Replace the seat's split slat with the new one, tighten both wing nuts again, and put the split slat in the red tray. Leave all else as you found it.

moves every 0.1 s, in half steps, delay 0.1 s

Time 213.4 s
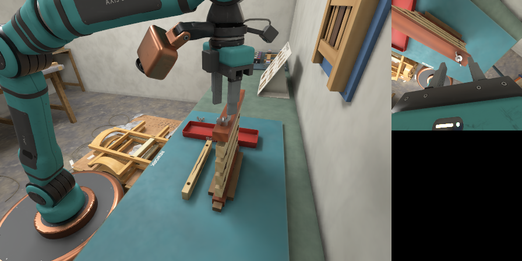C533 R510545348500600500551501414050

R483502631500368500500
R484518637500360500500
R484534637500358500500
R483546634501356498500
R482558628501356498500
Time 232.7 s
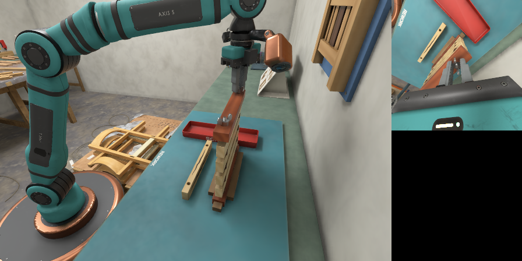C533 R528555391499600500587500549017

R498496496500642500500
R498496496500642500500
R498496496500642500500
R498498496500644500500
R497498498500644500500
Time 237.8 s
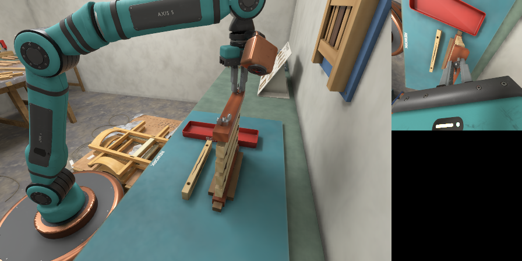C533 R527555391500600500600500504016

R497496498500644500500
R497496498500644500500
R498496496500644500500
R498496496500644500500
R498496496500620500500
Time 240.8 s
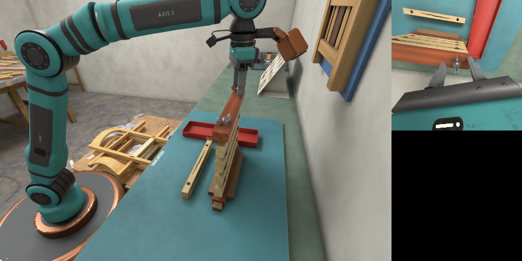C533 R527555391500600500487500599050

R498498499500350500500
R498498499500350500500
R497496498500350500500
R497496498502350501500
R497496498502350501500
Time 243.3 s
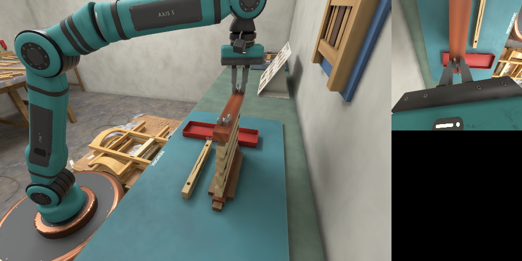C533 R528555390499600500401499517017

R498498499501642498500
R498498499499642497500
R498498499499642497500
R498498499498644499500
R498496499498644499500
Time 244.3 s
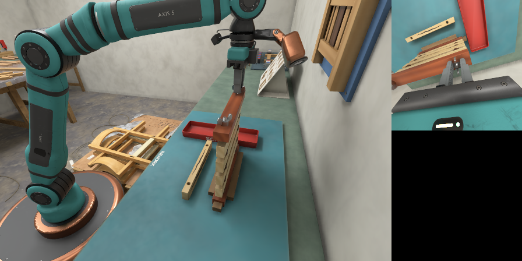C533 R528555391500600500553500585017

R497498498500644500500
R497498498500642500500
R497496498500642500500
R497496498500642500500
R498496496500642500500
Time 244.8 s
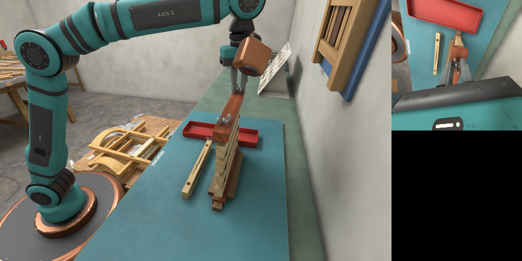C533 R527555391500600500600500493017

R498496496500644500500
R498496496500644500500
R498496496500644500500
R497496498500636500500
R497496498500598500500
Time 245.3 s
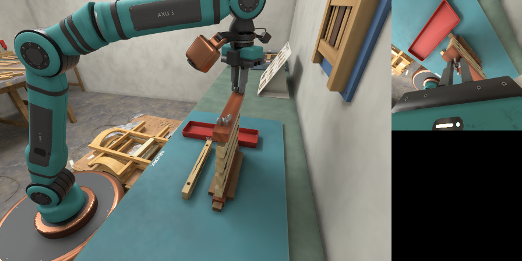C533 R528555391500600500549500413017

R497496498500556500500
hold
hold
hold
hold
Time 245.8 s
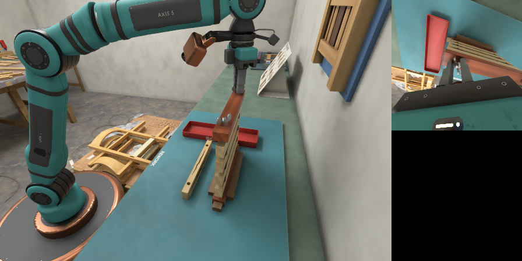C533 R528555391500600500517500401017

R497496498500496500533
R497496498500484500500
R497496498500446500500
R498498499500404500500
R498498499500372500500
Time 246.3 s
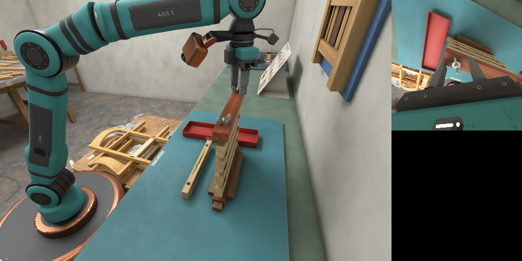C533 R528555390500600500539500408050

R497498498500358500500
R496498499500352500500
R496496499500350500500
R497496501500350500500
R498496499501350498500
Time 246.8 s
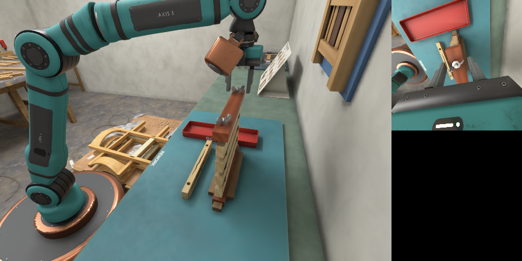C533 R527555390499600500599501483050

R498498499501352498500
R497498498501352498500
R496496499499352497500
R496496499499350497500
R496496499499350497500
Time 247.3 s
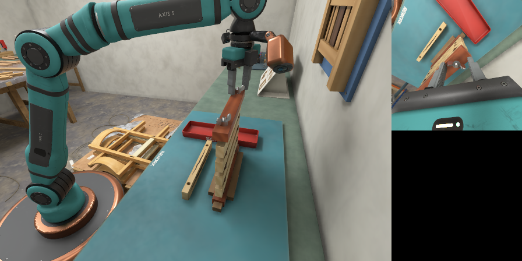C533 R528555391499600500573500568050

R497498498500350500500
R498498499500350500500
R498498499500350500500
R498496499501350498500
R497496498501352498500
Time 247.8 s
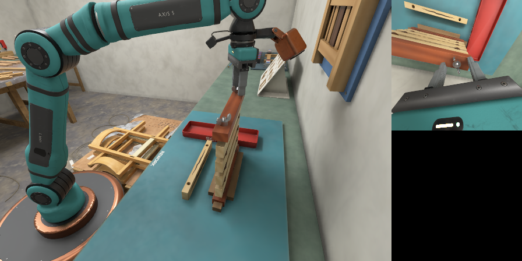C533 R528555391500600499469500595050

R497496498502352501500
R497498498502352501500
R498498499500350500500
R498498499500350500500
R496496499500350500500
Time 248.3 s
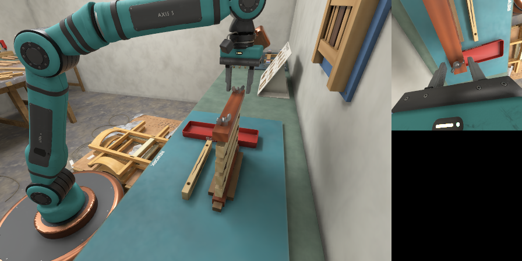C533 R528555390500600500405500532050

R498496499500350500500
R498496499502350501500
R498496499500352500500
R497498498499352502500
R496498499499358502500
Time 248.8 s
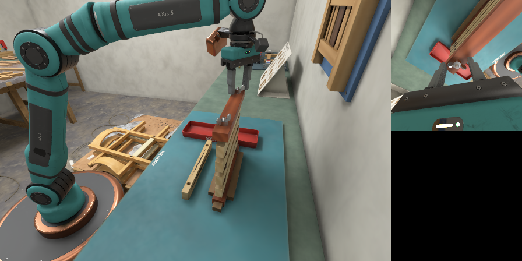C533 R528555390500600500424500436050

R496498499499390502500
R498498499500430500460
R498496499500466500460
R498496499500494500460
R497496498500540500473
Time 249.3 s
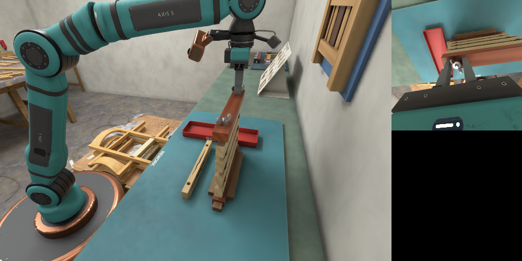C533 R528555391500600500474500403017

R497496498500590500500
R497496498500626500500
R497496498500644500500
R496496499500648500500
R496496499500650500500
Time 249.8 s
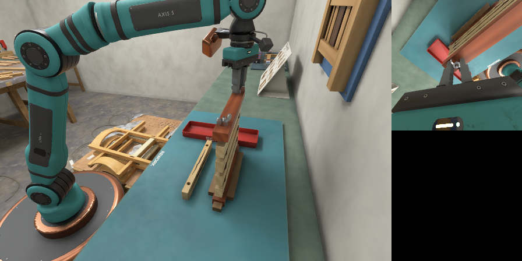C533 R528555390500600500414500448016

R497496501500650500500
R497496501500652500500
R498496499500652500500
R497496501500652500500
R497496501500650500500
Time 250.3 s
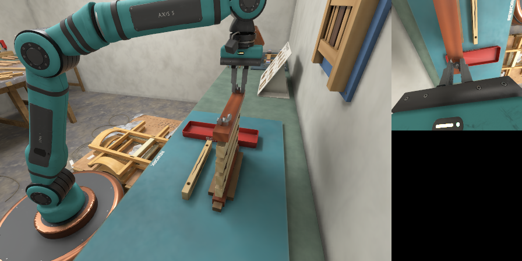C533 R527555390499600500408499539016

R497496501498650499500
R497496501498650499500
R498496499498650499500
R498496499498650499500
R498496499498650499500
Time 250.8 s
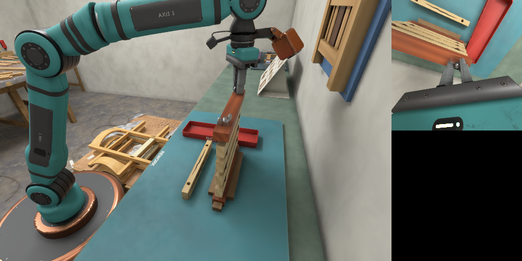C533 R527555391499600500496500600016

R498496499498652499500
R498496499498652499500
R497496498498652499500
R497496498498650499500
R497496498498650499500
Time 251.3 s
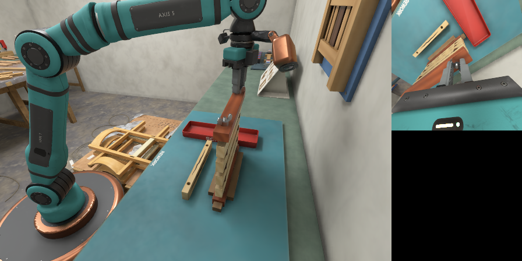C533 R527555391499600500584500554016

R497496498498650499500
R498496496500652500500
R498496496500648500500
R498496496500630500500
R498496496499610502500
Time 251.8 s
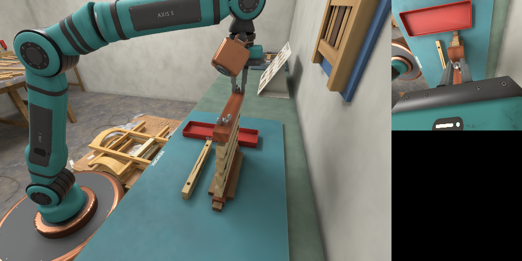C533 R528556391500600501594500466016

R497496498499592502500
R497496498500586500500
R497496498500582500500
R497496498500582500500
R497496498500582500500
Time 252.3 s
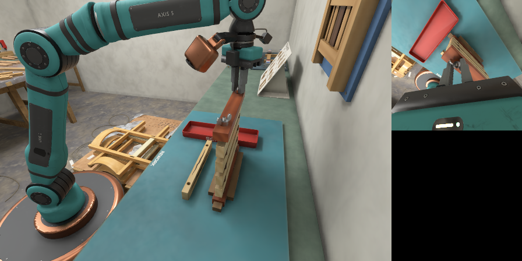C533 R527556391500600500552500415017

R497496498500578500500
R497496498500558500500
R497496498500536500500
hold
hold
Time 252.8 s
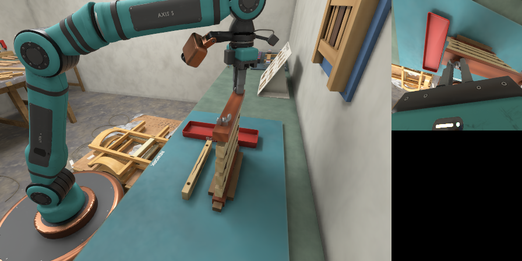C533 R527556391500600500521500402017

hold
hold
R498496499500504500533
R498494499
hold
hold
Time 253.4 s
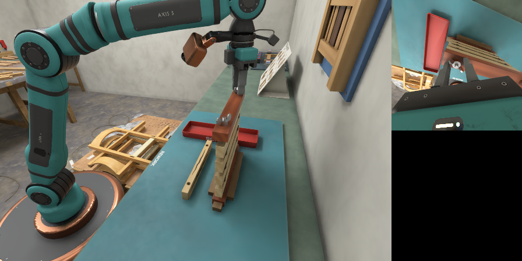C533 R528555390500600500519500402050

hold
hold
R497492498501478498500
R497484498501434498500
R497468498500410500500
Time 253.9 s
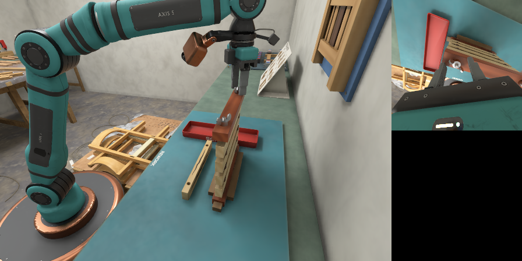C533 R528555391500600500524500403050

R496448499500416500500
R491442503500420500500
R477452506500408500500
R464470510500386500500
R456488511498370499500
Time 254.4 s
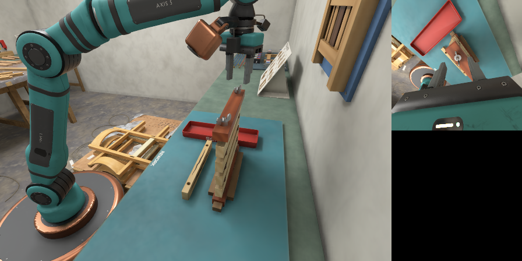C533 R525546391499600500581501441050

R452500510501364498500
R450510509501362498500
R449514507500360500500
R451518505498360499500
R453520502498360499500
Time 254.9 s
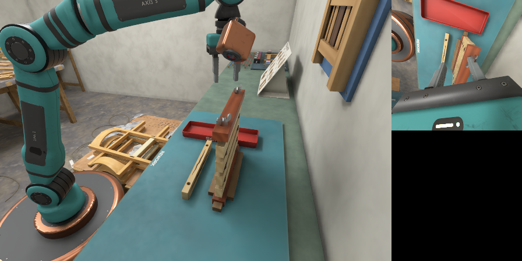C533 R517548393499600500597500523050

R454522500501362498500
R456524494501362498500
R458528491501362498500
R462530488500362500500
R463534487500360500500
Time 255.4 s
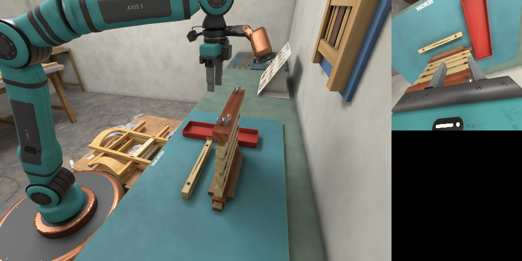C533 R509553393500600500538500593050

R467536485500360500490
R469536481501360498500
R472536481500362500500
R474538477500362500500
R475544473500370500500
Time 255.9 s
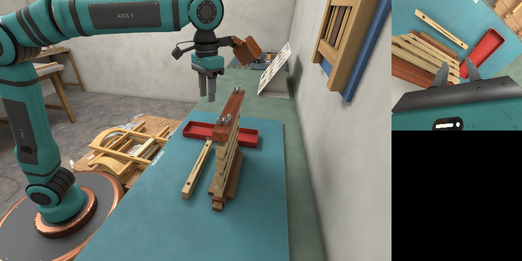C533 R502562389500600499438500579040

R475554466502386501500
R472570456502416501500
R472586445502450501500
R471592439
R475588441
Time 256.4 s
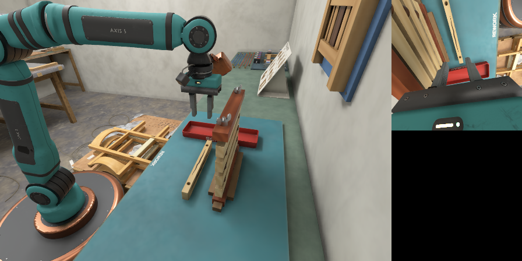C533 R498574382500600500406500535040

R479574449
R483558461
R489538473
R491522484
R496510492
